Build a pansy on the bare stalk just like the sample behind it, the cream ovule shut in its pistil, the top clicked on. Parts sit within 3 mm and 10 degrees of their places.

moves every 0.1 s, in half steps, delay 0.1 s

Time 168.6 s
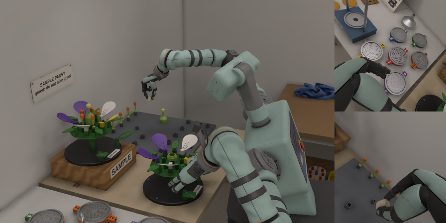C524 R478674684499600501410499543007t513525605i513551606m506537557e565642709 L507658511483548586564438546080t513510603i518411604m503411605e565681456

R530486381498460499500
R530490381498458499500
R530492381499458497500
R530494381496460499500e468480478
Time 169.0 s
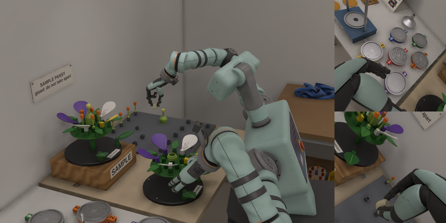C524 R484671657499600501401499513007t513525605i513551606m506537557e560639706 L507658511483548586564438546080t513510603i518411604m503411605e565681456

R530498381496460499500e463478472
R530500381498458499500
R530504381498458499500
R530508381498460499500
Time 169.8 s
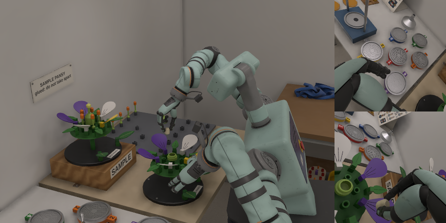C524 R497676606500600500411500454007t513525605i513551606m506537557e538633688 L507658511483548586564438546080t513510603i518411604m503411605e565681456

R520540426498474499500
R513538458496484499500
R509522482
hold
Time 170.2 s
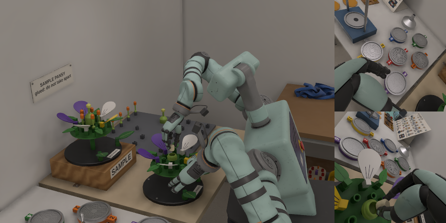C524 R499684595500600500418500443007t513525605i513551606m506537557e531636682 L506658511483548586564438546080t513510603i518411604m503411605e565681456

hold
hold
R500500500506500500500
R500504500511500500500
R502510501507500498500
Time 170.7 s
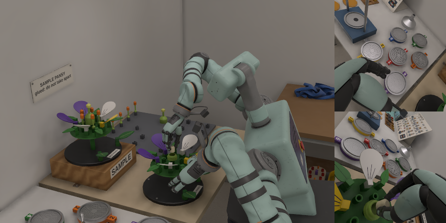C524 R499684594500600502418502443007t513525605i513551606m506537557e530635680 L507658511483548586564438546080t513510603i518411604m503411605e565681456

R502516501
R502518501
R504518501
R504510501
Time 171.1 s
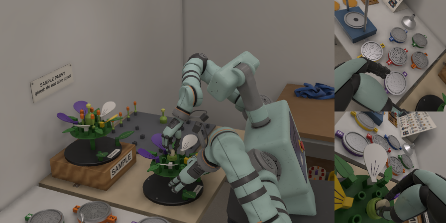C524 R499688594501600504418504443007t513525605i513551606m506537557e528637680 L507658511483548586564438546080t513510603i518411604m503411605e565681456

hold
hold
Rt500503499i500497499
R501498503t500499500i500499500
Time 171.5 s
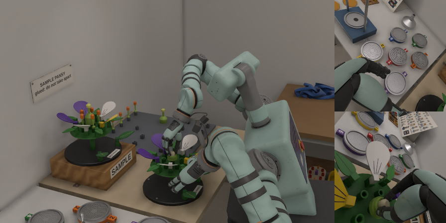C524 R499689594501600504418503443007t513525605i513551606m506537557e528637680 L507658511483548586564438546080t513510603i518411604m503411605e565681456

Ri500501500
Rt500499500i500502500
Rt500498500i500503500
Rt500497500i499503500
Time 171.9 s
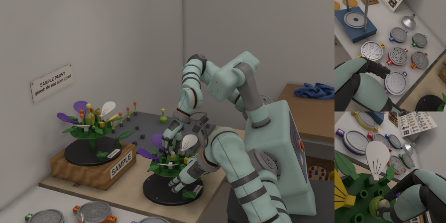C524 R499689594501600504418503443009t513523605i513552606m506537557e528637680 L507658511483548586564438546080t513510603i518411604m503411605e565681456

Rt500494500i499510500m500500502
Rt500496500i499510500
Rt500498500i500506500m499501503
Ri500501500m499500502
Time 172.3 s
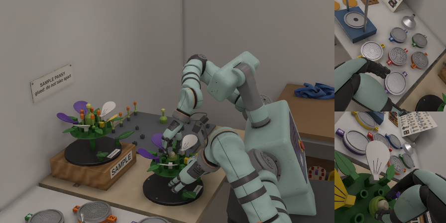C524 R499689594501600504418503443018t512518605i512561606m506537559e528637680 L507658511483548586564438546080t513510603i518411604m503411605e565681456

Ri500498500m500500502
Ri500498500
Rm500500502
hold
R502486501
R502464501
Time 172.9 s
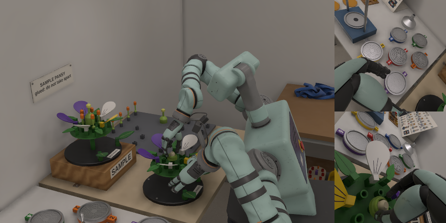C524 R499689594501600504418504443018t512518605i512560606m505537562e528637680 L507658511483548586564438546080t513510603i518411604m503411605e565681456

R491450520
R471448551500502500500
R454458581497506501500
R447474600497506501500
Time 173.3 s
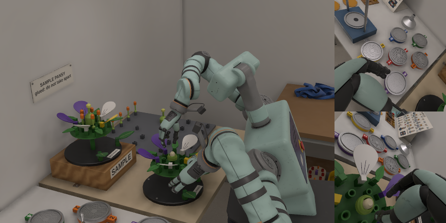C524 R494679602501600504417503444018t512518605i512560606m505537562e535636687 L507658511483547586564438546080t513510603i518411604m503411605e565681456

R449484607500506500500
R452490610500506500500
R458492610499506502500
R463494614501508503500
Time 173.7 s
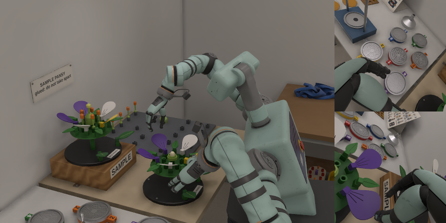C524 R483676626501600502415502447018t512518605i512560606m505537562e544643700 L507658511483548586564438546080t513510603i518411604m503411605e565681456

R469498616502508501500e542520536
R474500618500506500500e542518532
R481502618500506500500e540520529
R489504619500508500500e542516526
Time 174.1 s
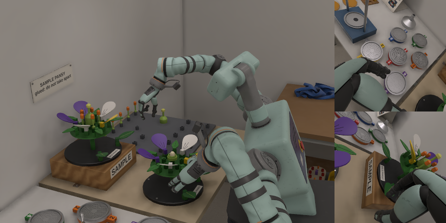C524 R476677652501600502412502452018t512518605i512560606m505537562e554648707 L507658511483548586564438546080t513510603i518411604m503411605e565681456

R495504619499508502500
R502508618499506502500
R508510618502506501500
R515512618502508501500
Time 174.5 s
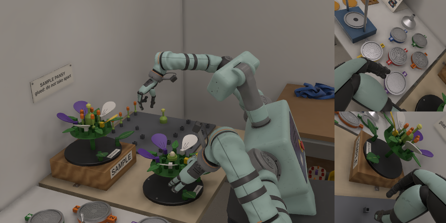C524 R475679682500600501410501457018t512518605i512560606m505537562e564651712 L507658511483548586564438546080t513510603i518411604m503411605e565681456

R522516616500508500500
R527520614500506500500
R532524612500506500500
R537530609500506500500
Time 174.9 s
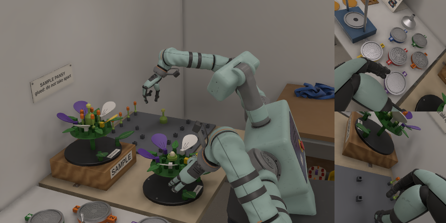C524 R479683705500600500408500461018t512518605i512560606m505537562e573654715 L507658511483548586564438546080t513510603i518411604m503411605e565681456

R540538602500506500500
R541550593500506500500
R534554572502504501500
R521550542502502501500
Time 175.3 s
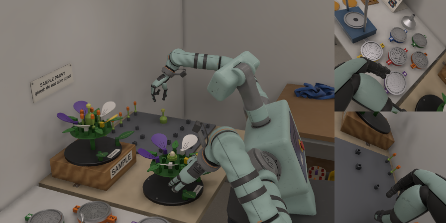C524 R488694727500600499406500465018t512518605i512560606m505537562e579656716 L507658511483548586564438546080t513510603i518411604m503411605e565681456

R510534519
hold
hold
R501496496
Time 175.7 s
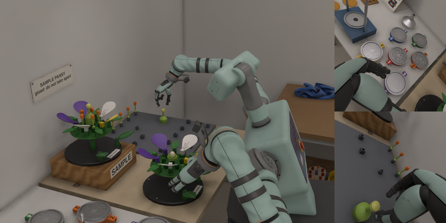C524 R490700731500600500406500466018t512518605i512560606m505537562e579657717 L507658511483548586564438546080t513510603i518411604m503411605e565681456

hold
R503506499
R501522496
R502530494
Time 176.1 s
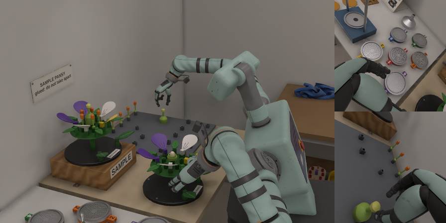C524 R490702731500600500406500466018t512518605i512560606m505537562e580657717 L507658511483548586564438546080t513510603i518411604m503411605e565681456

R503528497
R503518499
R503506499
hold
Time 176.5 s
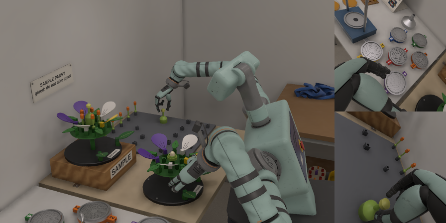C524 R490708730500600500406500466018t512518605i512560606m505537562e580658717 L507658511483548586564438546080t513510603i518411604m503411605e565681456

hold
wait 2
R501496498
R499496496
hold
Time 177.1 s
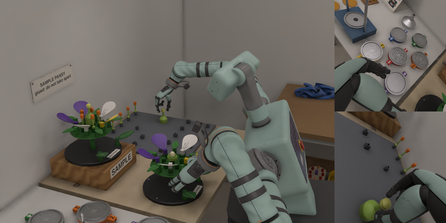C524 R490708730500600500406500466018t512518605i512560606m505537562e580658717 L507658511483548586564438546080t513510603i518411604m503411605e565681456

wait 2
Rt500507500i500493500
hold
Rt500507500i500493500
Rt500506500i501493500
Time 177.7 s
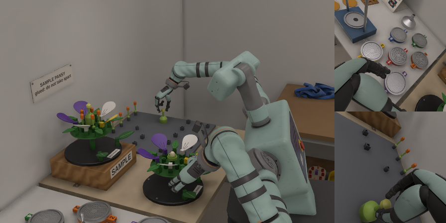C524 R490708730500600500406500466010t512523605i512555606m505537562e580658717 L507658511483548586564438546080t513510603i518411604m503411605e565681456

Rt500506500i501493500
Rt500503499i500496499
Rt501506498i501495498m500500498
Rm500500497
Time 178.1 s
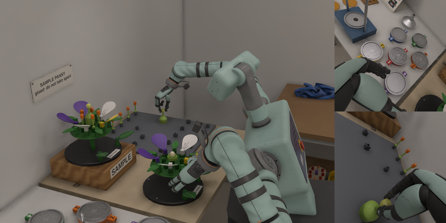C524 R490707730500600500406500466006t512525605i513552606m505537562e580658717 L507658511483548586564438546080t513510603i518411604m503411605e565681456

R503484499
R503462499t500505498m500500497
R503434492
R504408478500496500500e496478494
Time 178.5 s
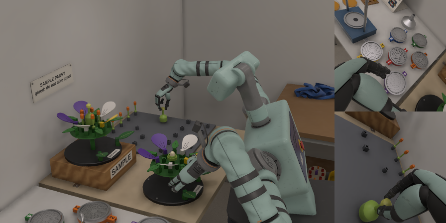C524 R490700729500600500406500466006t513526604i513552606m505537558e580657717 L507658511483548586564438546080t513510603i518411604m503411605e565681456

R504402455500490500500
R507410428500484500500
R509426410500480500500
R510438397498478499500
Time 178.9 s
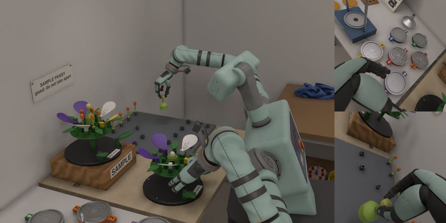C524 R491681715500600501411500455006t512526604i513552606m505537558e581652716 L507658511483548586564438546080t513510603i518411604m503411605e565681456

R510450391498476499500
R509458386498474499500
R511464383498474499500
R511470383498474499500t501505499
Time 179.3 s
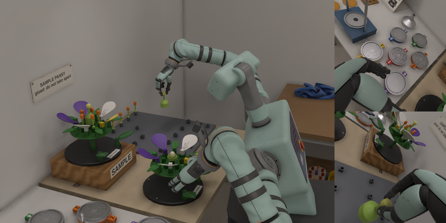C524 R492672693500600501419500442006t512526604i513552606m505537558e578651715 L507658511483548586564438546080t513510603i518411604m503411605e565681456

R511474381498472499500
R511478381497472501500e457486489
R511482381497474501500
R510484378498474499500
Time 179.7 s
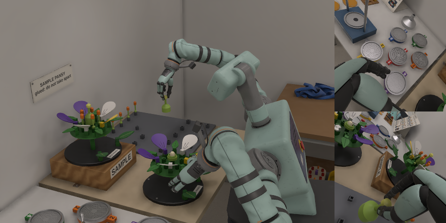C524 R494667667500600501432500426006t513526604i513552606m505537558e570648713 L507658511483548586564438546080t513510603i518411604m503411605e565681456

R510488378498472499500
R512490379498472499500
R511492381498472499500
R511496381498472499500
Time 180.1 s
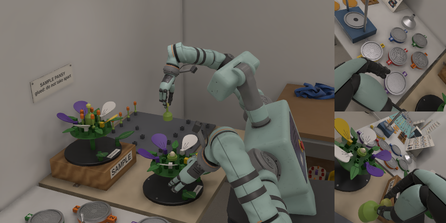C524 R496665641500600501449501414006t513526604i513552606m505537558e554646707 L507658511483548586564438546080t513510603i518411604m503411605e565681456

R512498379496474501500e423486449
R512502379496474501500e426484441
R511506383498474499500
R511510387498474499500
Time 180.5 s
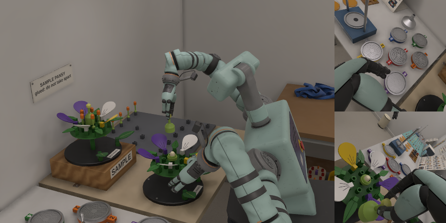C524 R498666614500600501467501405006t513526604i513552606m505537558e538642694 L507658511483548586564438546080t513510603i518411604m503411605e565681456

R509516403497478501500
R507522432497484501500
R505518462
R505508487497496501500
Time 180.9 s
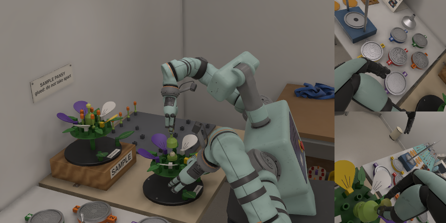C524 R500670595500600501481501402006t513526604i513552606m505537558e528643684 L506658511483548586564438546080t513510603i518411604m503411605e565681456

hold
R501496503498500499500
R502496501
hold
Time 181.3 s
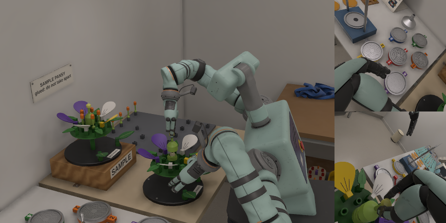C524 R500671594500600500482500402006t513526604i513552606m505537558e527643684 L507658511483548586564438546080t513510603i518411604m503411605e565681456

R503498503497500503500
R502500505494500506500
R502504505494500504500
R503510503497500503500
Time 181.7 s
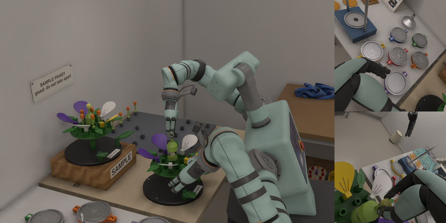C524 R500671595498600497482497402006t513526604i513552606m505537558e528645686 L507658511483548586564438546080t513510603i518411604m503411605e565681456

R502514501
R504516501
R504516501
R502516501
